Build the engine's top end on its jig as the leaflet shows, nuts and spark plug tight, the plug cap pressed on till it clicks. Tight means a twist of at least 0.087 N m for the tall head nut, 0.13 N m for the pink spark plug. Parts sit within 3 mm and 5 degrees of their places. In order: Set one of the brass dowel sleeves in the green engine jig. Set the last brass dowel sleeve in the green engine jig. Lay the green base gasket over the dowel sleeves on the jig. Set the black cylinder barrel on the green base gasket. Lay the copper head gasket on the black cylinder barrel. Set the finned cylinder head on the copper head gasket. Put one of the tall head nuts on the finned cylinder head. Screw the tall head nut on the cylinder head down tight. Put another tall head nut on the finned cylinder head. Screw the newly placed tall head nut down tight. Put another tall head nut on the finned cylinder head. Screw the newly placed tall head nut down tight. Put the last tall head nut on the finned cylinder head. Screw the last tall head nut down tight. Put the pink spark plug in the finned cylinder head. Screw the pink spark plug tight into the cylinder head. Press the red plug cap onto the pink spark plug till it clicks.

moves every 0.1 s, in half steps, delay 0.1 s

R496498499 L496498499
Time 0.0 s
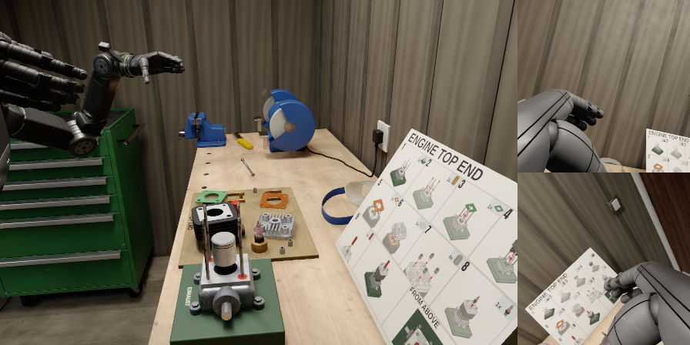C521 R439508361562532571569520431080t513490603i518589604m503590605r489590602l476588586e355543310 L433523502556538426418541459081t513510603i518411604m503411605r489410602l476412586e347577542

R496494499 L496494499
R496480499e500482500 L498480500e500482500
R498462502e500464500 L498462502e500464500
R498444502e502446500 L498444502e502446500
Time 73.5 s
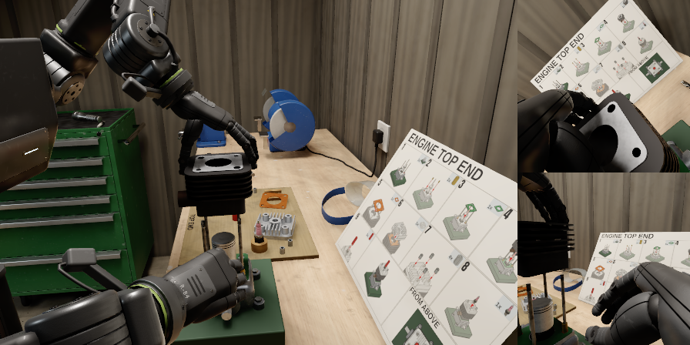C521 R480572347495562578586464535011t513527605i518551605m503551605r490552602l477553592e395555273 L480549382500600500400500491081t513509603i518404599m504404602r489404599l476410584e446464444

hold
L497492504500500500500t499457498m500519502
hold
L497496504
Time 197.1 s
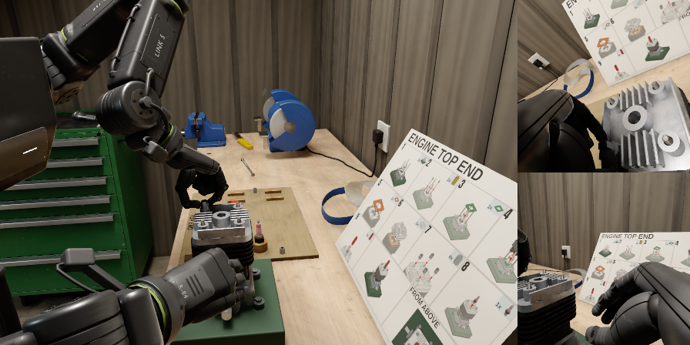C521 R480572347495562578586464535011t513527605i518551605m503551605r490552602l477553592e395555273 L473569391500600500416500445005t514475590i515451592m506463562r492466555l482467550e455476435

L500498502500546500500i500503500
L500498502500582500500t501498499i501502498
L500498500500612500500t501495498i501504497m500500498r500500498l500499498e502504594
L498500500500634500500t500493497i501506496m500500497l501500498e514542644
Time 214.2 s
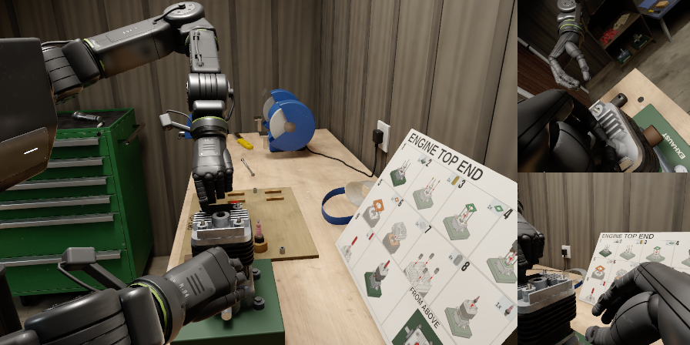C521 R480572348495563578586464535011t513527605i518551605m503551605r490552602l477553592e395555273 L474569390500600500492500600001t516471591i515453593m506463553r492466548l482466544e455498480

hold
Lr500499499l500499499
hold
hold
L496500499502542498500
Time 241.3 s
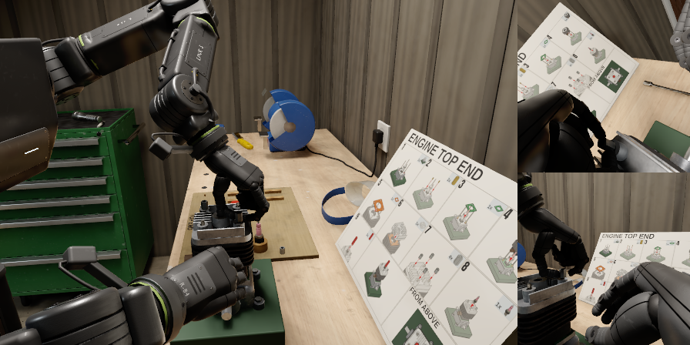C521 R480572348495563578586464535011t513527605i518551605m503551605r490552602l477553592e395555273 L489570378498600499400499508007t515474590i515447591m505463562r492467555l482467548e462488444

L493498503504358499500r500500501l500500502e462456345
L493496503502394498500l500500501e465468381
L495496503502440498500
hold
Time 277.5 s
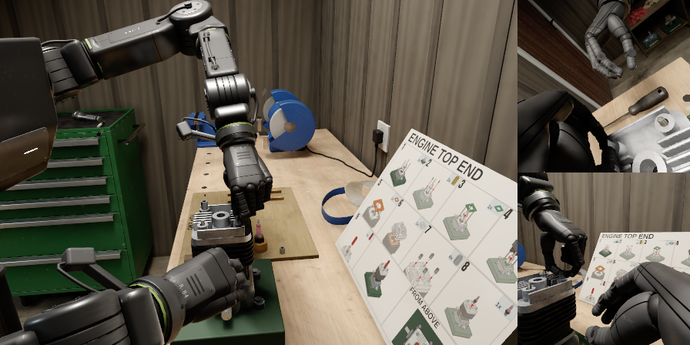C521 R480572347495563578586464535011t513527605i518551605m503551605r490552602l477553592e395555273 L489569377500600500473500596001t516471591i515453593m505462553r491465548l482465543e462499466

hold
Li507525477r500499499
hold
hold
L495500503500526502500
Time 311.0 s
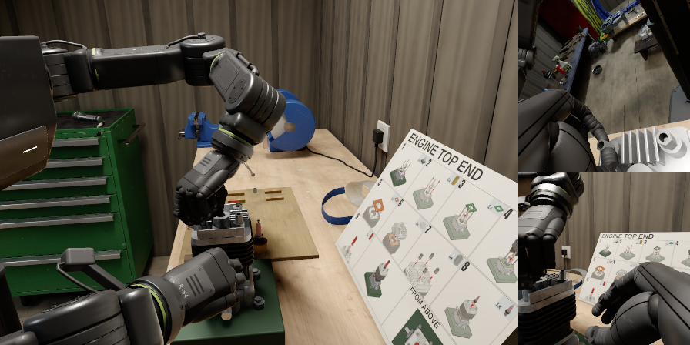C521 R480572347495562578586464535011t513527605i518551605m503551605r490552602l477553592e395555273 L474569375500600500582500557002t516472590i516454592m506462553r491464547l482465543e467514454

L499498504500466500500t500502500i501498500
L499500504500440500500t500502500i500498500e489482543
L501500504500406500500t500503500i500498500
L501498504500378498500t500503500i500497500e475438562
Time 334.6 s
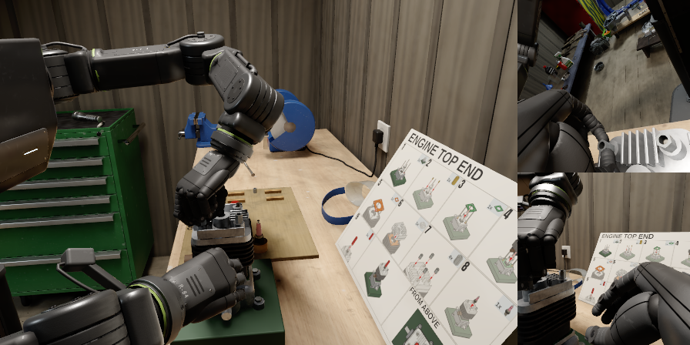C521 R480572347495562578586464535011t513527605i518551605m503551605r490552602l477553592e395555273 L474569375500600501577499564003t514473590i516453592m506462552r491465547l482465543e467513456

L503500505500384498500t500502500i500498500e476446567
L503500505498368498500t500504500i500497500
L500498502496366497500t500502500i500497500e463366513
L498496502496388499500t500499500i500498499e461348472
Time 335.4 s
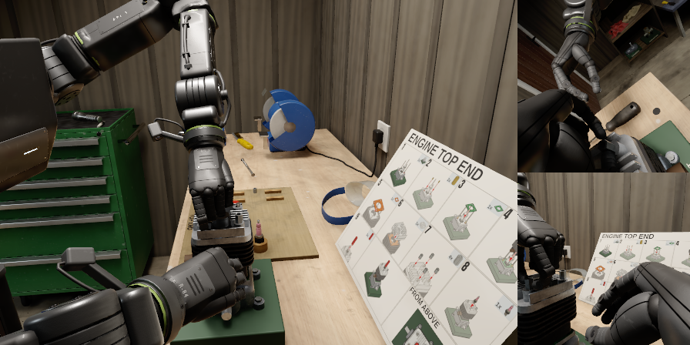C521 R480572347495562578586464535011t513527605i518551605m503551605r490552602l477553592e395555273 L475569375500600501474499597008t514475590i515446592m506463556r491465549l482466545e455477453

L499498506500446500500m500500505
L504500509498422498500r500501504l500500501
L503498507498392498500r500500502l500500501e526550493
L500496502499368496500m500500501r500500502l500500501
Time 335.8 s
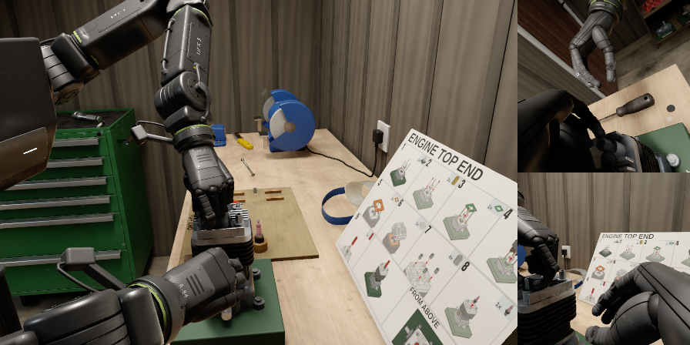C521 R480572348495563578586464535011t513527605i518551605m503551605r490552602l477553592e395555273 L475570377499600502443498582007t514474590i515446592m506463561r491466554l482467547e459486459

L498494500499356496500l501500501e520512412
L496498501501354496500l501500501e506486377
L493500503502354498500l500500501e485456352
L493500505502354498500l500500501e458434334
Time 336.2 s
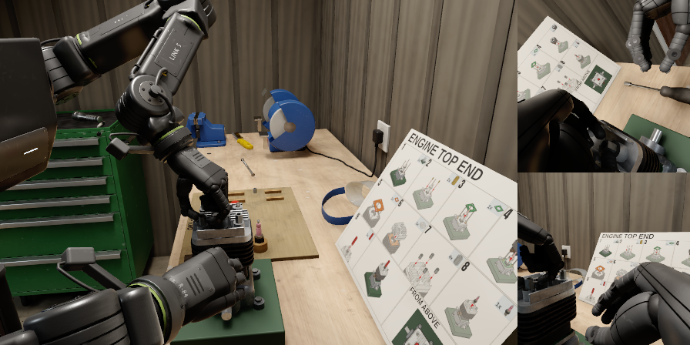C521 R480572347495563578586464535011t513527605i518551605m503551605r490552602l477553592e395555273 L475569377499600500401499515007t514475590i515446592m506463562r491466556l482467548e461485442

L493498505502360498500e449444347
L493496503503396496500
L496496501502440498500t501499500
L497498504l500500501
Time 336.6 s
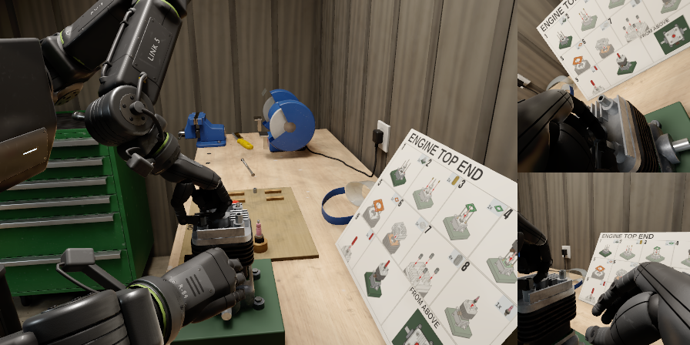C521 R480572347495562578586463535011t513527605i518551605m503551605r490552602l477553592e395555273 L474569377500600500416500446007t514475590i515446592m506463562r491466556l482467549e455479423

hold
hold
hold
L498498502500504500500t499501500i500505500
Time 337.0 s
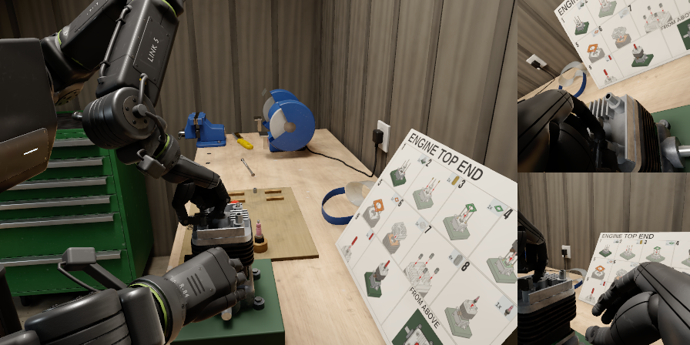C521 R480572348495563578586464535011t513527605i518551605m503551605r490552602l477553592e395555273 L474569377500600500419500442007t515474591i515446592m506463562r491466556l482467550e455479422

L500500502500506500500
L499500504500506500500i501505500
L499500504500510500500i501505500
L497498504500524500500i500505500
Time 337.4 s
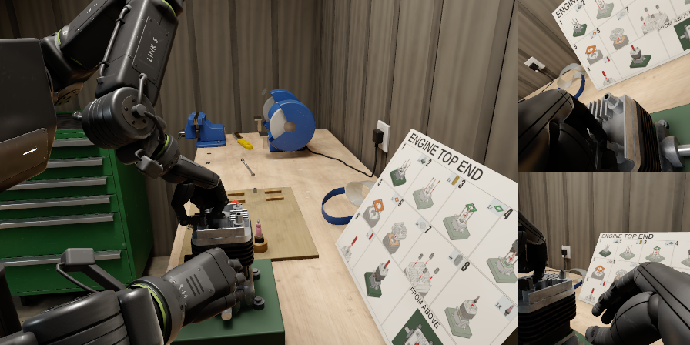C521 R480572347495562578586464535011t513527605i518551605m503551605r490552602l477553592e395555273 L474569377500600501417500444005t514475591i515452592m506463562r491466556l482467550e455478423

L500498502500546500500i500505499
L500498502500582500500t501497499i501502498
L500498500500614502500t501494497i501504496m500500498r500500498l501500498e525514599
L500498500498634502500t501492496i501506495m500500497e531530631
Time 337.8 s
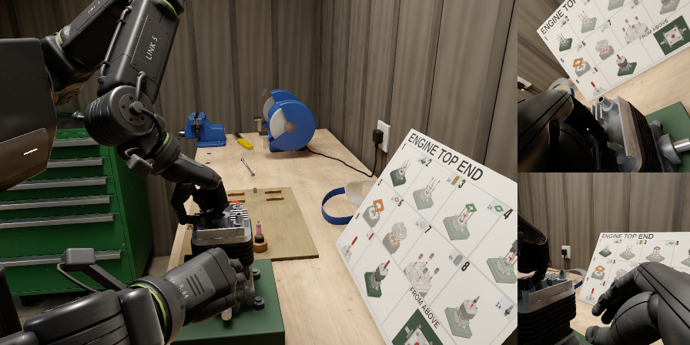C521 R480572347495562578586464535011t513527605i518551605m503551605r490552602l477553592e395555273 L475569377500600501404500472003t515475590i516454592m506463562r491466556l482467550e456477430

L500498500498642502500i501507496r500500497
L498498500498644500500t501493498i502508496m500500497l500500498e512534635
L496498499498642500500r500500498e506538624
L496498499498628500500m500500497r500500498l500500498e504544603
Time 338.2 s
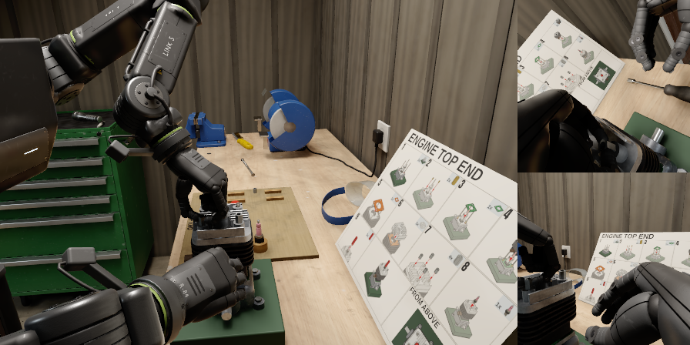C521 R480572348495563578586464535011t513527605i518551605m503551605r490552602l477553592e395555273 L475569376499600502413499550001t515472590i518454592m506463558r491466552l482467547e459483452

L496498501498614502500r500500498l501499498e499528565
L494498501498600502500
L496498501496590499500i498509495m500500498r500500498l500500498e499508514
L498498500496582499500
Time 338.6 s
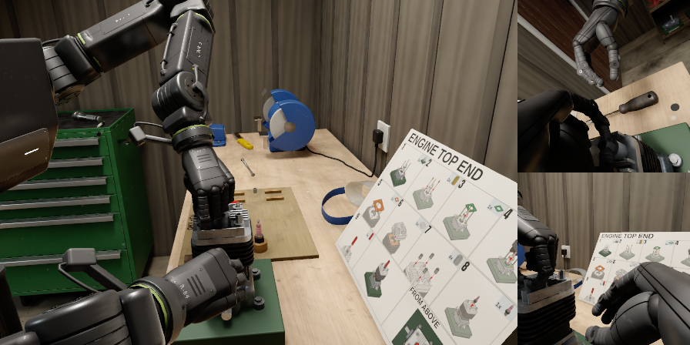C521 R480573347495562578587464535011t513527605i518551605m503551605r490552602l477553592e395555273 L474570376499600503462497592000t514471590i520453592m506463556r492466550l482466545e458485460

L498498500496578499500
L498498502498584502500i498509494m500499498r500499498l500499499
L495498503500606502500e531620508
L495498503500626502500
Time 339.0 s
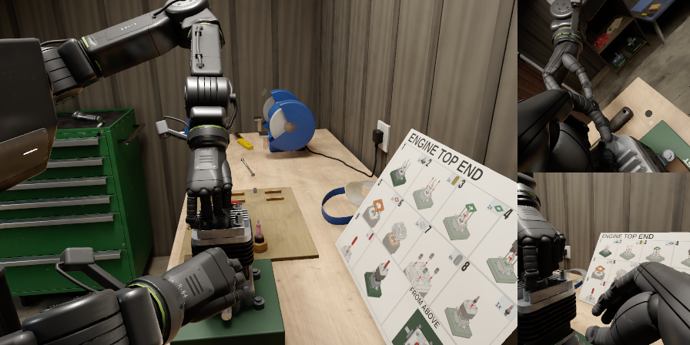C521 R480572347495563578586464535011t513527605i518551605m503551605r490552602l477553592e395555273 L474569375501600502508498600001t514472590i515454592m506462553r492466548l482466544e462501465

L493498503497640504500t502494497i502509495r500499499e531584439
L495498503497632504500
L495498503497590504500
L495498503498546502500
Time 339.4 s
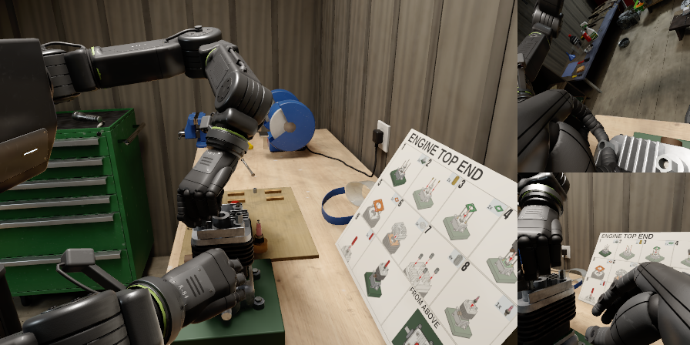C521 R480572347495562578586464535011t513527605i518551605m503551605r490552602l477553592e395555273 L474569375500600501574499568002t516472590i516454593m506462552r492465547l482465543e467513455

hold
L497498505500504500500t500495498r500499500
Lt501494498i502509494
hold
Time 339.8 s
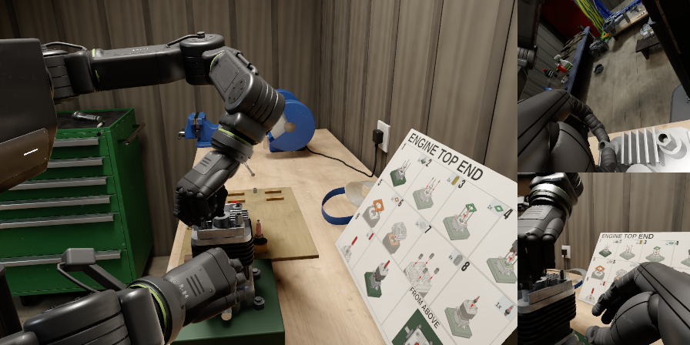C521 R480572347495562578586464535011t513527605i518551605m503551605r490552602l477553592e395555273 L474569375499600500582500558002t515472590i516454593m506462552r492464547l482465543e467513454

L497498504500500500500
Lt502493497i499509494
hold
hold
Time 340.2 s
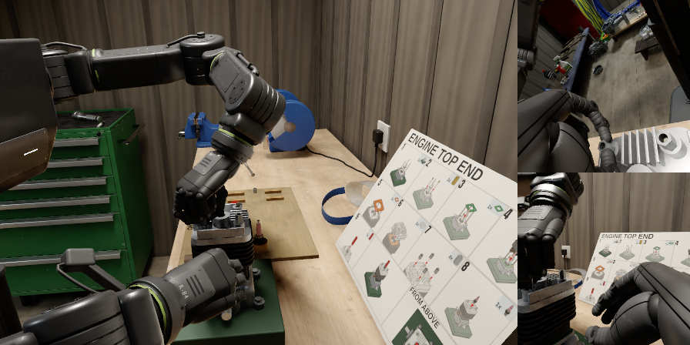C521 R480572347495562578586464535011t513527605i518551605m503551605r490552602l477553592e395555273 L473569375499600500582501558002t515473590i516454592m506462552r492464547l482465543e467514454

Li502508495
hold
hold
hold
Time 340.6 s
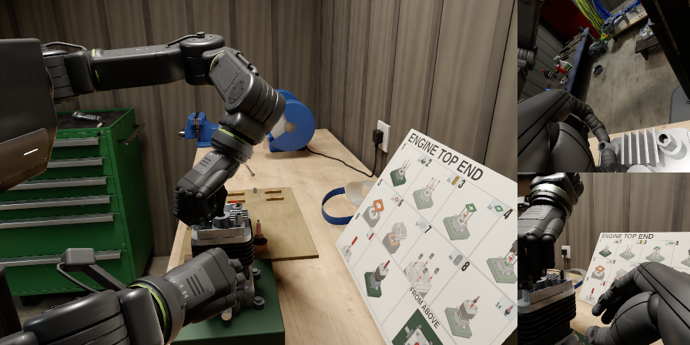C521 R480572347495562578586464535011t513527605i518551605m503551605r490552602l477553592e395555273 L474569375499600500582501558002t515473590i517454592m506462552r492464547l482465543e467514454

Li500509494
Lt501494497
L497498504500498500500t501497499i500504498
L499498504500494498500t500501500i500499500
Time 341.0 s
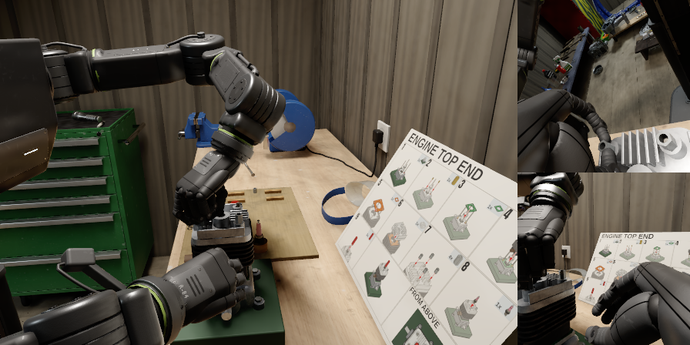C521 R480572347495562578586464535011t513527605i518551605m503551605r490552602l477553592e395555273 L474569375499600500582501558002t515473590i518455592m506462552r492464547l482465543e467514454

L499498504500478498500
L501498504500458498500t500502500i500498500
L501500504500424498500t500502500i500498500e485476554
L503500505500392498500t500504500i500496500
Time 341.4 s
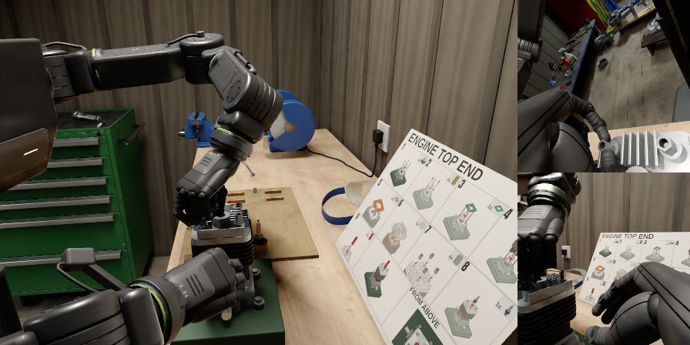C521 R480572347495562578586464535011t513527605i518551605m503551605r490552602l477553592e395555273 L474569375500600501572500569005t515474590i518452593m506462552r492464547l482465543e466512458

L501500504500372498500t500502500i500496499e472426558
L500496502498366500500t500499500e468388526
L498496502496380499500e461348480
L498494502494404499500i499498500m500501503r500500501l500500501
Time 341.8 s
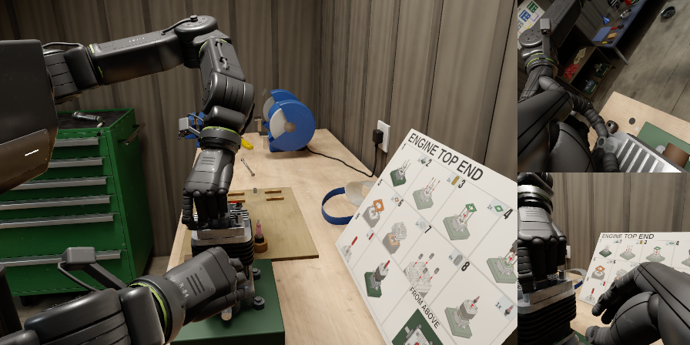C521 R480572348495563578586464535011t513527605i518551605m503551605r490552602l477553592e395555273 L475570376500600503510497599008t515476591i518448592m506462552r492464547l482465543e461496464

L497496504496426499500t500499500i498499500m500501506r500503503l501502503e456364426
L495498505500438502500m500502506r500502505l500502504e476432458
L495498505500440502500i498500500m500500505r500501503l500501502
L497500505500422500500m499500504r500500502l500500501
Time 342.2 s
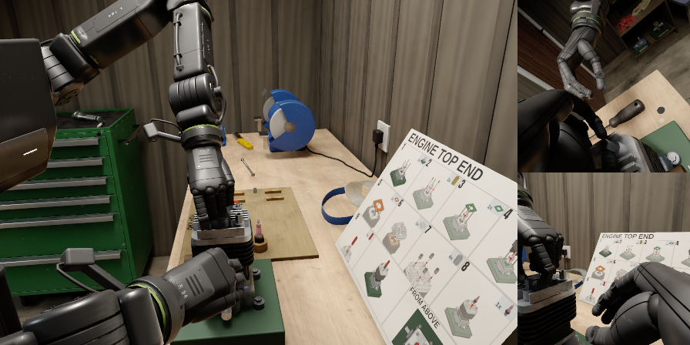C521 R480572347495562578586463535011t513527605i518551605m503551605r490552602l477553592e395555273 L474569376500600501466498594007t515475590i516447592m506464559r492466551l482467547e456480456

L503498507498396498500r500500502l500500501e526552503
L503496505498372498500m500500502
L500496502499358496500r500500502l500500501e523518425
L496496501501354496500r500500502l501500503e512496388
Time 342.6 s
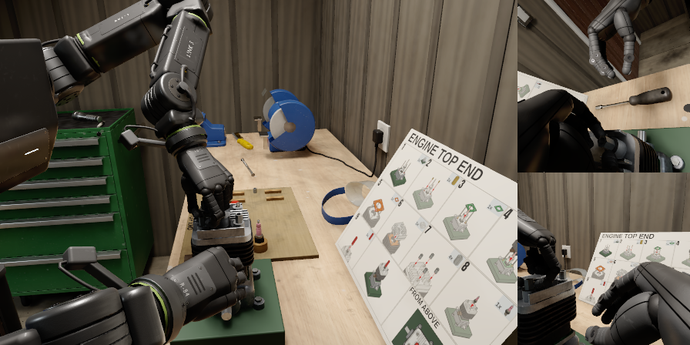C521 R480572348495563578586464535011t513527605i518551605m503551605r490552602l477553592e395555273 L475569377498600501420498559007t515475591i515447592m505464562r492466553l482467548e460487454

L494498501501354496500e499476365
L493498503503354496500e472452345
L493498505502354498500e456448344
L493498505502382498500
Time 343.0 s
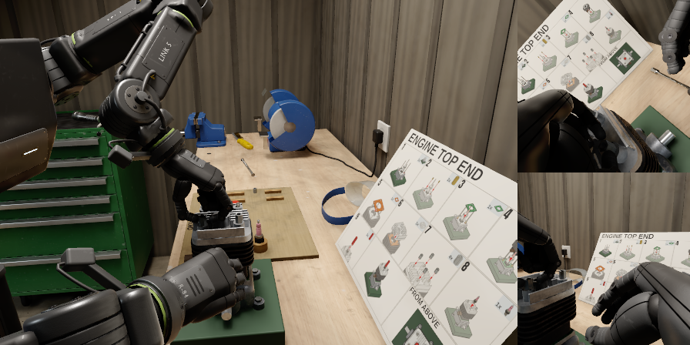C521 R480572347495562578586464535011t513527605i518551605m503551605r490552602l477553592e395555273 L474569377499600500402499480007t515475591i515447592m505464562r492466555l482467550e458481431

L495496503502428498500t500499500e475484430
hold
hold
L497500504500498500500
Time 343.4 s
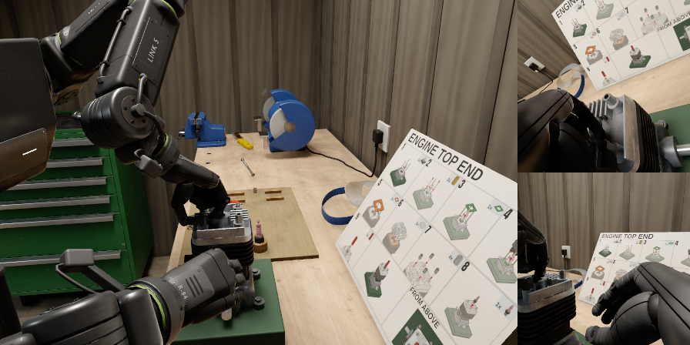C521 R480572347495562578586464535011t513527605i518551605m503551605r490552602l477553592e395555273 L474569377500600500418500442006t515474591i515447592m505464562r492466555l482467550e455479423

hold
hold
L500500502500502500500t500498500i501504500
L500500502500504500500t500496500i501505500
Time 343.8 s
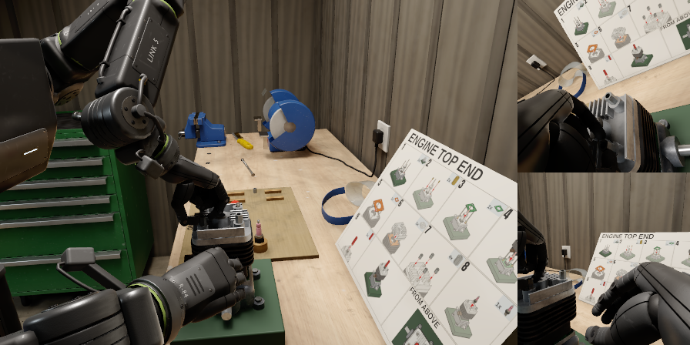C521 R480572347495562578586464535011t513527605i518551605m503551605r490552602l477553592e395555273 L474569377500600500419500442006t515474591i515447592m505464562r492466555l482467550e455479423

L499500504500506500500i501506500
L499498504500508500500t500502500i500505500e493490496
L499498504500508500500i500505499
L500500502500508500500t501495497i501505497l500500499
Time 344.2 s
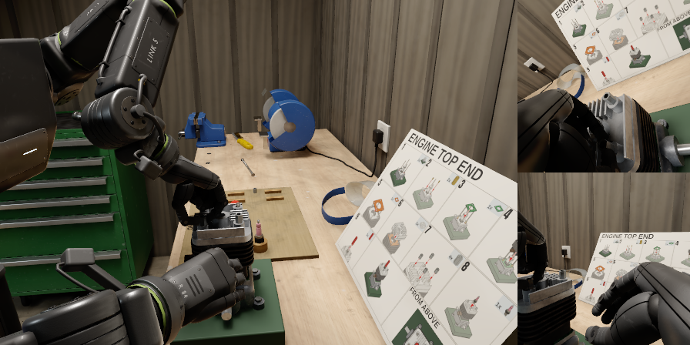C521 R480572347495562578586464535011t513527605i518551605m503551605r490552602l477553592e395555273 L474569377500600501417500445003t515474591i516453592m505464562r492466555l482467550e454478422

L498500502500508500500t502483491i503512491m500500498r500500498l500500498
L498498502500516500500t503475484i505519484m500500497
L500498502500552500500t503474482i505521481r500500497l500500498
L500498502500594502500t504474481i506522480m500500497l501500498e521506580
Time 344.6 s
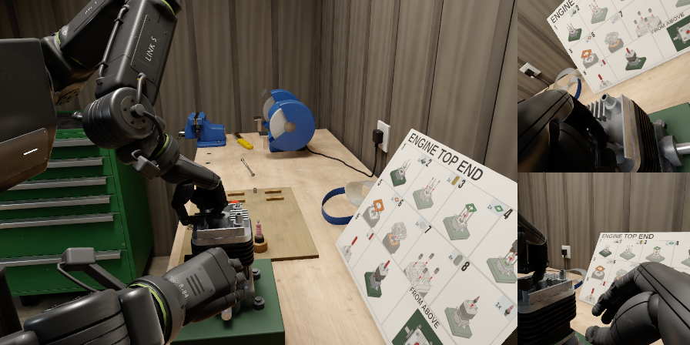C521 R480572347495562578586464535011t513527605i518551605m503551605r490552602l477553592e395555273 L474569377500600501413500451001t515472590i516454592m506463560r492466553l482467549e454477424

L500498500498626502500t504474481i506523480r500500498e540534628
L502498500498640502500i506523479m500500497r500500498l500500498
L502500500498644500500r500500498l500500498
L500500500500646500500e505532626
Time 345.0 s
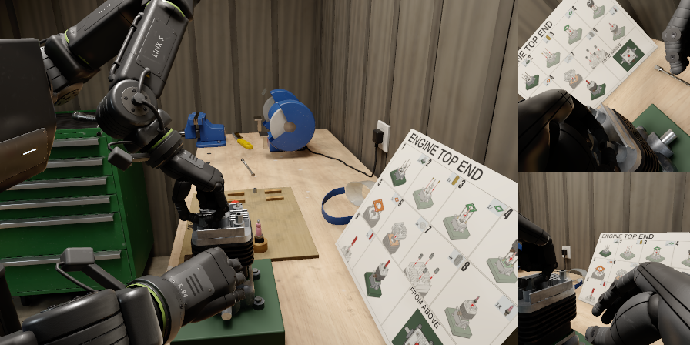C521 R480572348495563578586464535011t513527605i518551605m503551605r490552602l477553592e395555273 L475569376499600500402499518000t515472591i516454592m506463557r492466551l482467546e459482444

L498500500500646500500m500500498r500500498l500500498e501540616
L496500499500640502500
L498500500496610499500e494506542
L498498500496576499500m500499498r499499499l500499499e496502518
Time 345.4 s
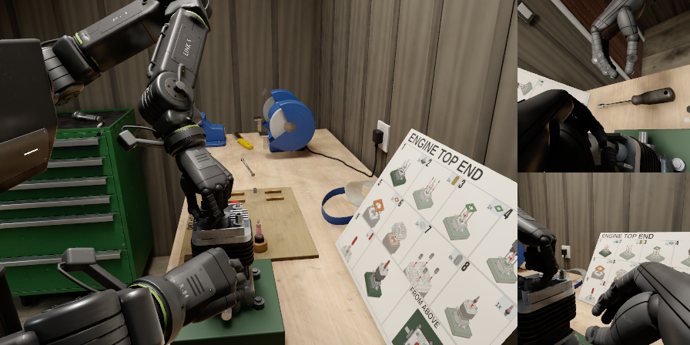C521 R480572347495563578587464535011t513527605i518551605m503551605r490552602l477553592e395555273 L475569376499600503446497584000t515471591i515453592m506463555r492466549l482467544e458484458

L498498500496548499500e505518517
L498498500498538500500e511530518
L498498502498534500500
L498498502498532500500r500499499l500499499
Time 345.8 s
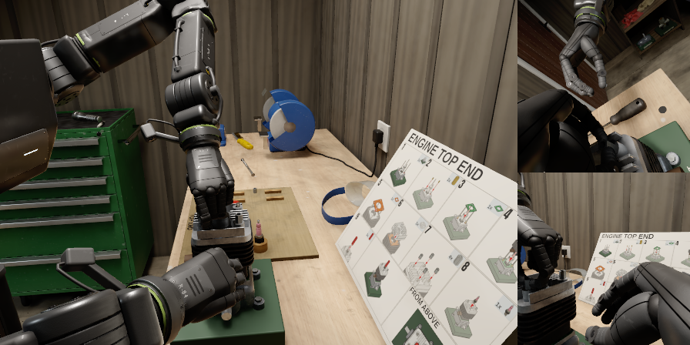C521 R480572347495563578586464535011t513527605i518551605m503551605r490552602l477553592e395555273 L475569376500600501474499597001t515471591i515453592m506462553r491466548l482466543e459488462

L498498502498522500500
hold
L498498502500504500500
hold
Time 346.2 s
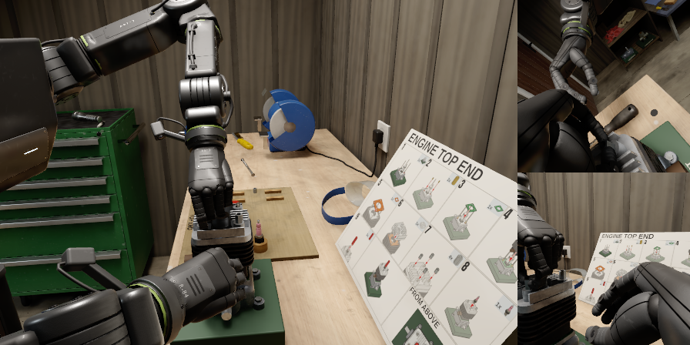C521 R480572347495563578586464535011t513527605i518551605m503551605r490552602l477553592e395555273 L475569376500600500486500599001t515471591i515453592m506462553r491465547l482465542e460492464

hold
hold
hold
hold
hold
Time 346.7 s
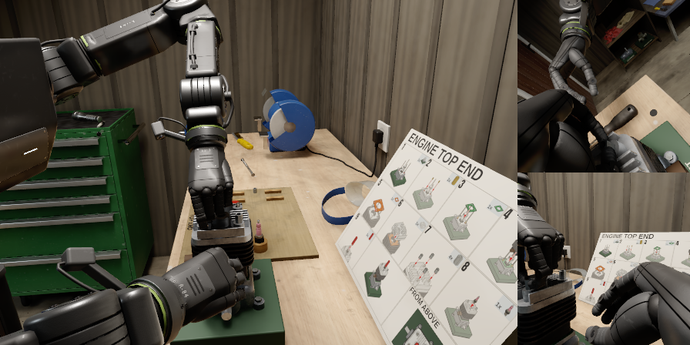C521 R480572347495563578586464535011t513527605i518551605m503551605r490552602l477553592e395555273 L475569376500600500486500599001t515471591i515453592m506462553r491465547l482465542e460492464

hold
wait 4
L498498502500504500500
L498498502500526500500
L498498502500552500500
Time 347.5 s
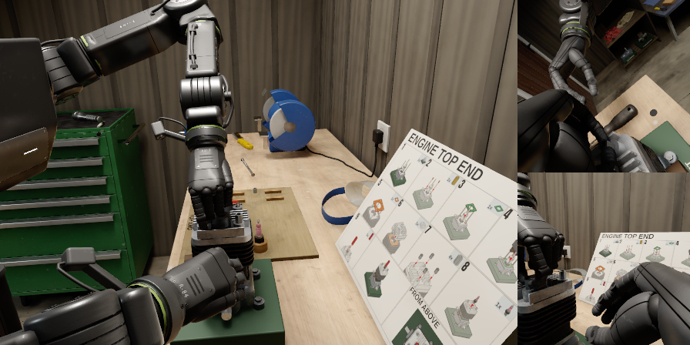C521 R480572347495563578586464535011t513527605i518551605m503551605r490552602l477553592e395555273 L475569376500600501488499599001t515471591i515453592m506462553r491465547l482465542e460493464

L496498501500572500500
L496498501500576502500
L496498501498556502500
Lt502475481i506524477r500499500
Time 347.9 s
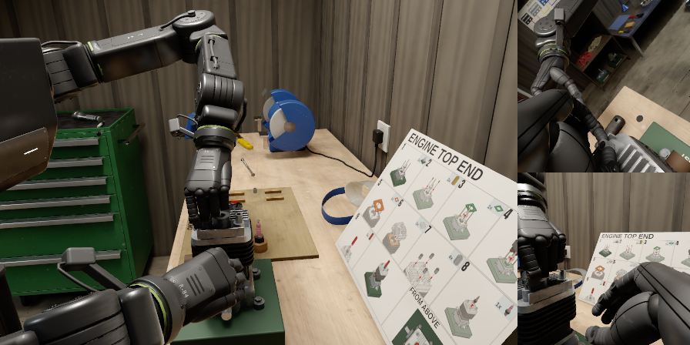C521 R480572347495563578587464535011t513527605i518551605m503551605r490552602l477553592e395555273 L474569375500600501525499597001t515471591i515453592m506462553r491465547l482465542e463506466

hold
L498498502500502500500
hold
hold
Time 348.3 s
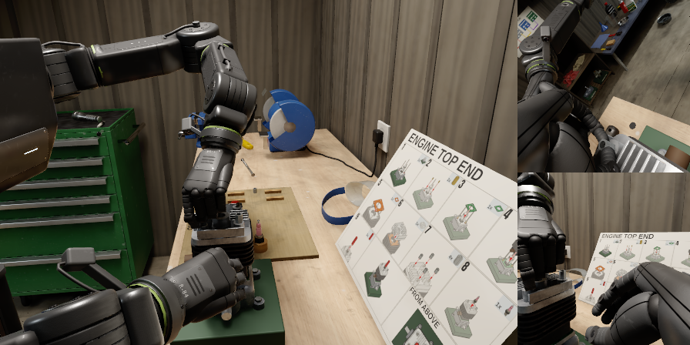C521 R480572347495563578586464535011t513527605i518551605m503551605r490552602l477553592e395555273 L474569375500600500533500594000t515471591i516453592m506462553r492464547l482465542e464508465

hold
L496498501500526500500e505510487
L496500501500552500500
L496500501500574500500
L496498501500576500500
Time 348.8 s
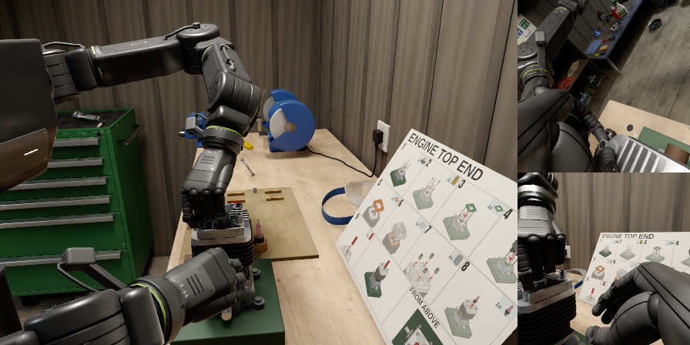C521 R480572347495563578587464535011t513527605i518551605m503551605r490552602l477553592e395555273 L474569375500600501548500588000t515471591i516453592m506462553r492464547l482465542e465511462

L495498503500556500500e512520460
hold
L495498503500512500500
hold
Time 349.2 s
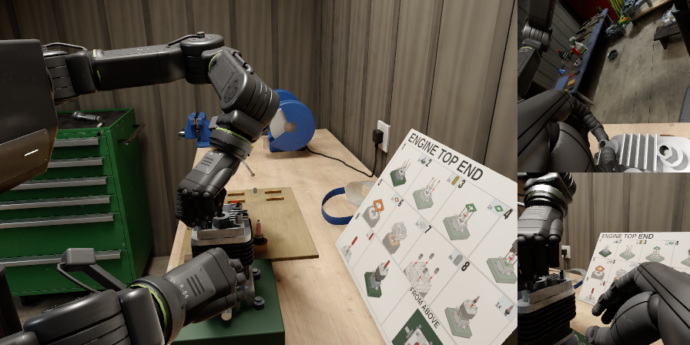C521 R480572347495562578586464535011t513527605i518551605m503551605r490552602l477553592e395555273 L474569375500600500572500570000t515471591i516453592m506462553r492464547l482465542e466513457

hold
hold
L495500503500536498500
L495500503500566500500e511496437
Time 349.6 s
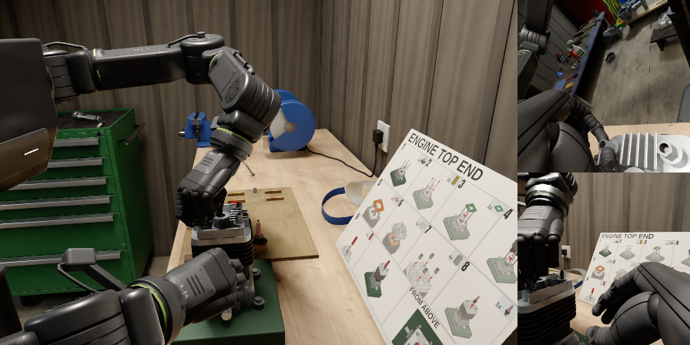C521 R480572347495562578586464535011t513527605i518551605m503551605r490552602l477553592e395555273 L474569375500600500573500569000t515471591i516453592m506462553r492464547l482465542e467514456

L495498503500566500500
L495498503500540500500
hold
hold
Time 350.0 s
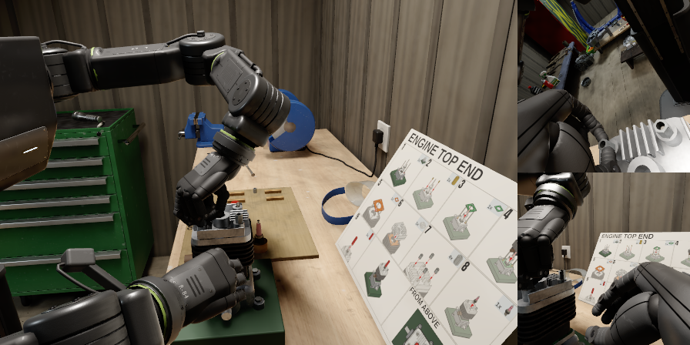C521 R480572347495562578586464535011t513527605i518551605m503551605r490552602l477553592e395555273 L474569375500600500590500543000t515471591i515453592m506462553r492464547l482465542e468513449

L497498504500502500500
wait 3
Lt500486492i503515490
Lt500501500i500501500
Li500499500
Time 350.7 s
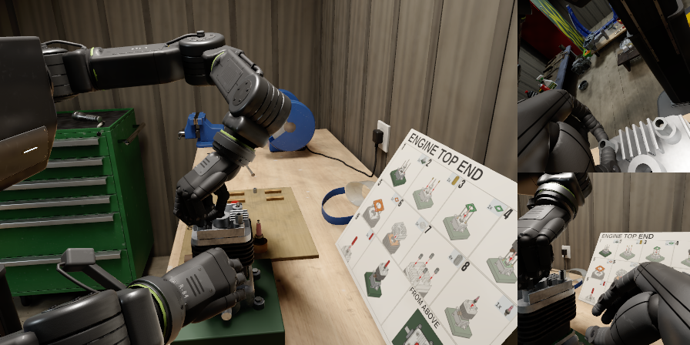C521 R480572347495562578586464535011t513527605i518551605m503551605r490552602l477553592e395555273 L474569375500600500591500542001t515471591i516453593m506462553r492464547l482465542e468513449

Lt500502500i500498500
Lt500502499i500498499
Lt500502499i500497499
Lt500504499i499494499m500501503r500501503l500501503
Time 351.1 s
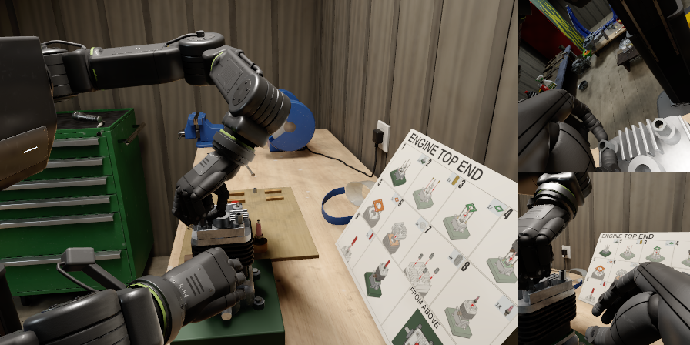C521 R480572347495562578586464535011t513527605i518551605m503551605r490552602l477553592e395555273 L474569375500600500591500542005t515474590i515450592m506462553r492464547l482465542e468513449

Lt499502500i499496500m500501506
Lt499500500m500501506r500502506l501502505
Lm500500505r500501504l500500503
Lt500499500m500500504r500500503l500500503
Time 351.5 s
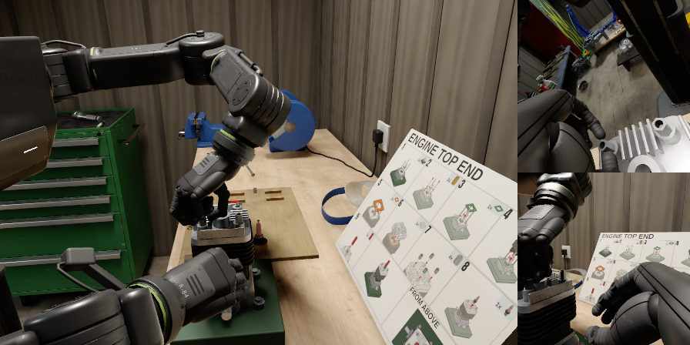C521 R480572347495562578586464535011t513527605i518551605m503551605r490552602l477553592e395555273 L474569375500600500591500542008t514475590i515446592m506464560r492466553l482467547e468513449

Lr500500502
hold
hold
Lr500500501l501500501
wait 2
L496498501500498500500t500499500l500501501
L496498501500492500500
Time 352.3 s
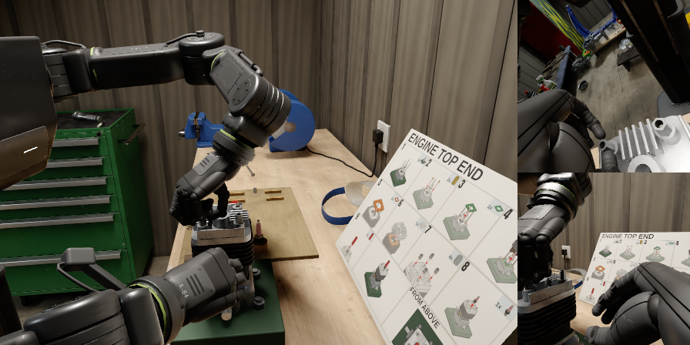C521 R480572347495562578586464535011t513527605i518551605m503551605r490552602l477553592e395555273 L474569375500600500591500542007t515475590i515446592m506464562r492466555l482467550e468513449

L496498501500478500500e497492516
L500500502500456498500
L502500502500420498500
L502498502500388498500e480464578
